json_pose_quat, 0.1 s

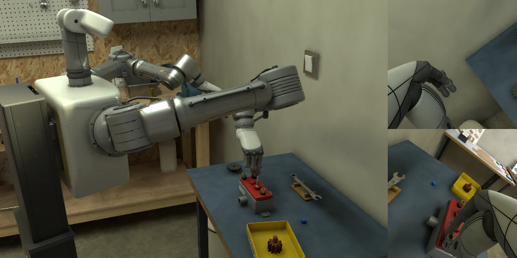R 533 -183 86, 1 0 -100, -43 -90 0, 0, tips 16 38 134, 20 61 136, 7 48 71, -11 45 62. L 603 128 182, 0 0 -100, -95 31 0, 69, tips 12 -8 134, 25 -93 136, 7 -93 135, -11 -43 71. Base. Camera -232 -1016 692, 50 78 -37, 83 -55 -4
{"right": {"position": [0.533, -0.183, 0.086], "rotation": [0.001, 0.976, -0.219, 0.003], "gripper": 0.000, "thumb": [0.016, 0.038, 0.134], "index": [0.020, 0.061, 0.136], "middle": [0.007, 0.048, 0.071], "ring": [-0.011, 0.045, 0.062]}, "left": {"position": [0.603, 0.128, 0.182], "rotation": [0.001, 0.589, -0.808, 0.000], "gripper": 0.069, "thumb": [0.012, -0.008, 0.134], "index": [0.025, -0.093, 0.136], "middle": [0.007, -0.093, 0.135], "ring": [-0.011, -0.043, 0.071]}, "base": [0.000, 0.000, 0.000]}

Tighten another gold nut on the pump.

{"right": {"position": [0.534, -0.183, 0.086], "rotation": [-0.002, 0.892, -0.452, 0.001], "thumb": [0.019, 0.054, 0.129], "index": [0.020, 0.042, 0.129], "middle": [0.007, 0.048, 0.068], "ring": [-0.011, 0.046, 0.061]}, "left": {"thumb": [0.011, -0.009, 0.134], "middle": [0.007, -0.093, 0.136]}}
